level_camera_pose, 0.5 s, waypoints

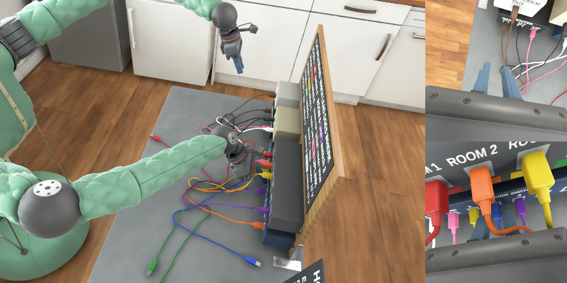R 231 850 652, 68 72 -12, -17 0 -98, 22. L 161 690 1050, 39 92 -6, -16 0 -99, 22. Camera 902, 6 72 69, 100 -8 0
R558713413568572488483500402022 L540672513539592494484500401022

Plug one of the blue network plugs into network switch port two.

R548702416569572488483500402022 L540672512539592494484500401022
